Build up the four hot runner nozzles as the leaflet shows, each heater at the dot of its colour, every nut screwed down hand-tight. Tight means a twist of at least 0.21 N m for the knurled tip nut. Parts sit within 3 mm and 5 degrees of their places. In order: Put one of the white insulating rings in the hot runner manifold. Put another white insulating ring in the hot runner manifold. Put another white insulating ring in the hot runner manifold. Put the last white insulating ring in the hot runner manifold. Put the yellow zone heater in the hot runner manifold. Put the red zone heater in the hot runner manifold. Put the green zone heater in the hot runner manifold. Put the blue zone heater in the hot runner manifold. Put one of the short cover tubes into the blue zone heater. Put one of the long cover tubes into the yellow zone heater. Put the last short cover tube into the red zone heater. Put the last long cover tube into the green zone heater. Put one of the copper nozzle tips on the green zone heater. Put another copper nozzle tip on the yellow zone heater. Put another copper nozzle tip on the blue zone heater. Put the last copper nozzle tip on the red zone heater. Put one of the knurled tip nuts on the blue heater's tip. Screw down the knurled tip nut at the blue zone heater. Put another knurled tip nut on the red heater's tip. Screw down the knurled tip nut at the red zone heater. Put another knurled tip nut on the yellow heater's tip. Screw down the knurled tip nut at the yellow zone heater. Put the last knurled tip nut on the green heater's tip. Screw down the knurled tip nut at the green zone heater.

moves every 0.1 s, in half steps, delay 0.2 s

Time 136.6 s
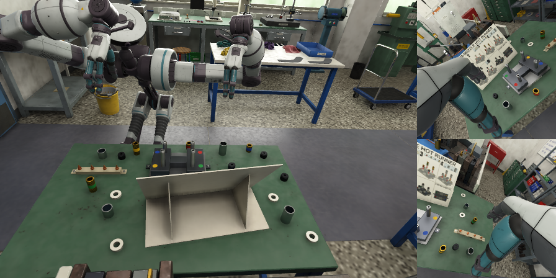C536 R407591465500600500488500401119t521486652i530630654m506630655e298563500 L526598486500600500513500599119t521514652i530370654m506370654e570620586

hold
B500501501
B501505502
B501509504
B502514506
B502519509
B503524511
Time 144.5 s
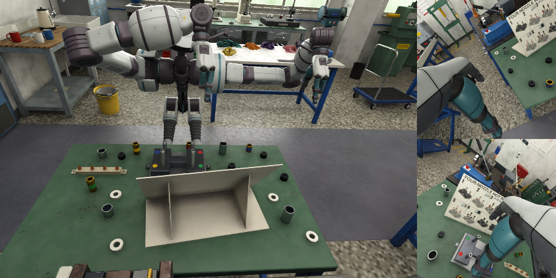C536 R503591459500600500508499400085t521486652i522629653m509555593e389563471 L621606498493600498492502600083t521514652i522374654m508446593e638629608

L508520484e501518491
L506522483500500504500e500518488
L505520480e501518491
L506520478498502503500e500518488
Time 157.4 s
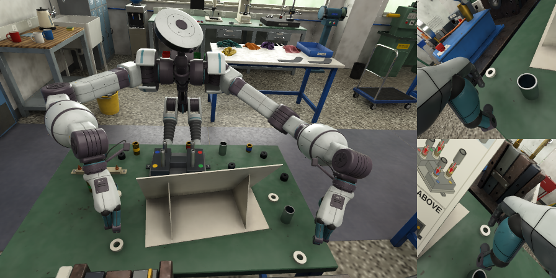C536 R438662360500600500544500410030t524523635i524593637m509555593e352617472 L601667363499600499543501590030t524477635i524407637m508446593e599639493

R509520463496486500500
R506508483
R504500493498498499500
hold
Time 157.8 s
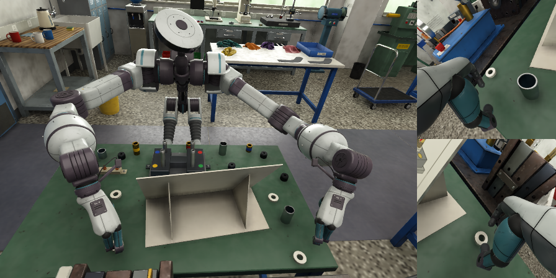C536 R440668349500600500556500417030t524523635i524593637m509555593e363623466 L601668363499600500543501590030t524477635i524407637m508446593e599639493

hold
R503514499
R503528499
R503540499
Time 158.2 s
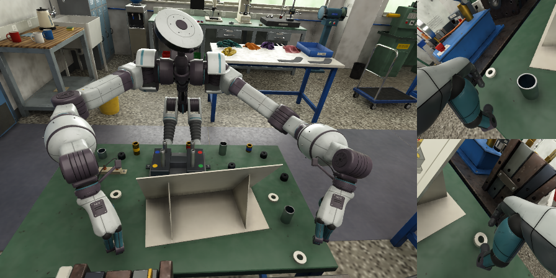C536 R440668349501600499557499418030t524523635i524593637m509555593e364623466 L601667363499600500543501590030t524477635i524407637m508446593e599639493

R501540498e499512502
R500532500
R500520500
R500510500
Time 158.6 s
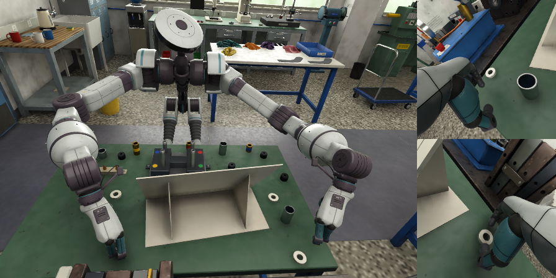C536 R441675348500600499557499418030t524523635i524593637m509555593e364626466 L601668363499600500543501590030t524477635i524407637m508446593e599639493

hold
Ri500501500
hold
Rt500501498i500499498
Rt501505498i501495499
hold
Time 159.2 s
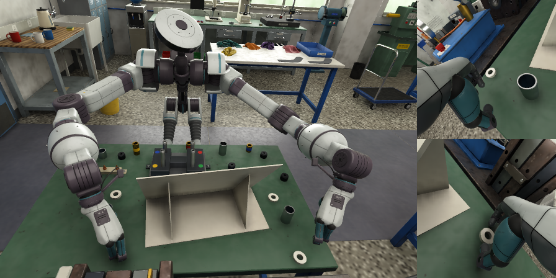C536 R441677348501600499557499418030t524523635i524593636m509555593e364627466 L601667363499600500543501590030t524477635i524407637m508446593e599639493

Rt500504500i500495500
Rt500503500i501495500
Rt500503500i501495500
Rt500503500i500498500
